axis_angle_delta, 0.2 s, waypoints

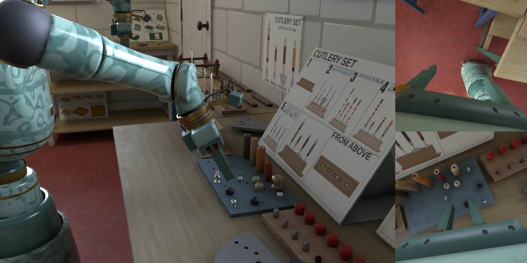R 530 -426 60, 46 -7 -88, -17 -99 -1, 33. L 387 317 190, 0 0 -100, 0 -100 0, 110. Base. Camera 295 -1134 402, 22 92 -33, 97 -24 -1

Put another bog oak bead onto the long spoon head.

right position: 0.1 -1.3 -0.9; rotation: -0.72 -0.66 -0.21 0.2
left position: 0.0 0.0 0.0
base: 0.0 0.0 0.0
